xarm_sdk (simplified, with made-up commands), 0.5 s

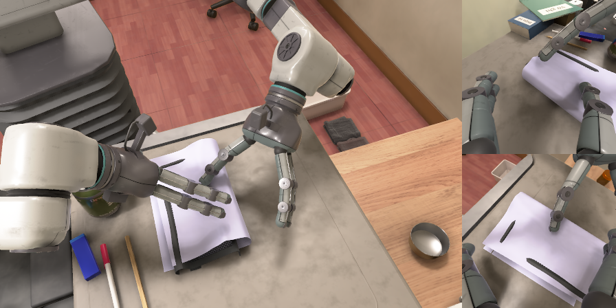R 531 123 83, -8 62 -78, 93 33 17, 126, tips 0 -102 126, 12 102 129, -12 103 128. L 617 193 83, 37 -73 -58, -91 -40 -8, 126, tips 0 75 145, 12 -74 147, -12 -74 147. Camera 875 51 571, -55 27 -79, 51 86 -7
right.set_servo_cartesian([530.7, 123.2, 82.6, 167.9, -37.3, 116.8])
right.set_gripper_position(850)
right.move_thumb(0.0, -101.7, 125.8)
right.move_index(11.5, 102.3, 128.6)
right.move_middle(-11.5, 102.6, 128.4)
left.set_servo_cartesian([616.6, 192.6, 82.7, -171.9, -54.4, -72.6])
left.set_gripper_position(850)
left.move_thumb(0.0, 74.9, 145.2)
left.move_index(11.5, -74.1, 146.5)
left.move_middle(-11.5, -74.0, 146.7)

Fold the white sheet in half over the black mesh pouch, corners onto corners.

right.set_servo_cartesian([527.8, 117.7, 67.4, 163.0, -36.2, 121.9])
right.move_thumb(0.0, -102.3, 125.0)
right.move_index(11.5, 102.3, 127.9)
right.move_middle(-11.5, 102.1, 128.0)
left.set_servo_cartesian([616.6, 192.6, 82.7, -171.9, -54.4, -72.7])
left.move_thumb(0.0, 75.5, 145.6)
left.move_middle(-11.5, -73.3, 147.2)
